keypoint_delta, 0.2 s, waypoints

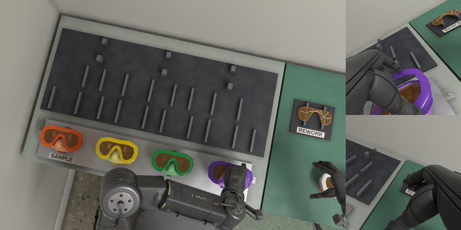R 431 956 -56, -45 89 8, 18 0 98, 81, tips 12 -9 104, 18 87 105, 3 88 106, -10 88 102, -23 85 88. L 232 1035 -51, 27 96 -4, -15 0 -99, 46, tips 13 0 105, 13 -79 106, 5 -38 52, -9 -36 47, -18 -35 43. Base. Camera 1146, 1 99 14, 100 -1 0

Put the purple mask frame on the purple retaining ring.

Rt500500500i500499500m500500500r500500500l500502499 L502507499499502519493501489t500488501i501514501m500500500r500500500l500500500 B500500500
